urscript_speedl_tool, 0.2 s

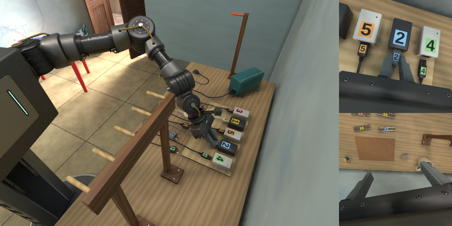R -167 294 -60, 0 100 0, 21 0 98, 110. L 162 658 461, 52 81 -28, -47 0 -88, 17. Camera 688, -2 72 69, 100 3 0

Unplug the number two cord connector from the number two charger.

speedl(in_tool([-0.003, 0.006, 0.000, 0.00, 0.00, 0.00]), a=5) # right
rq_move(0) # right
speedl(in_tool([-0.038, -0.011, -0.013, 0.00, 0.00, 0.00]), a=5) # left
rq_move(255) # left
